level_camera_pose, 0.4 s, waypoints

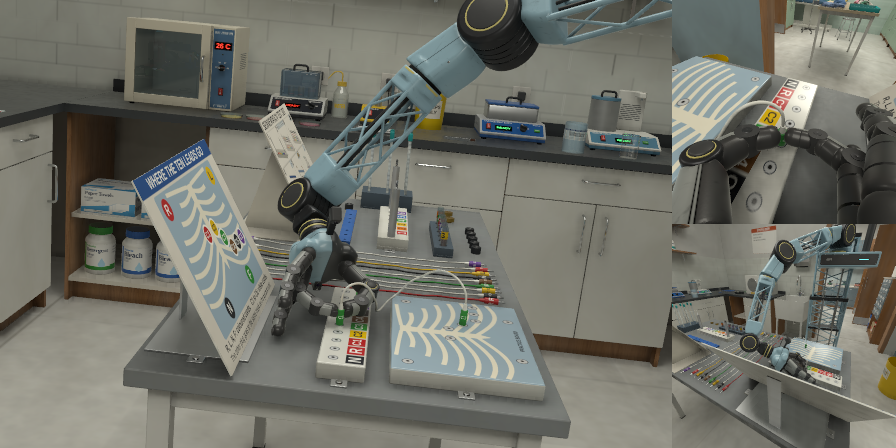R 47 451 1260, 25 40 -88, -96 -1 -28, 3, tips 0 -16 159, 30 95 176, 0 10 161, -30 95 176. Camera 1298, 2 24 97, 100 -9 0
R512613565525540412404499472003t500500500i500500500m500500500r500500500

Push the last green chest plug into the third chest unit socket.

R512613566525541412404499472017t500495499i500528482m500510498r500526484
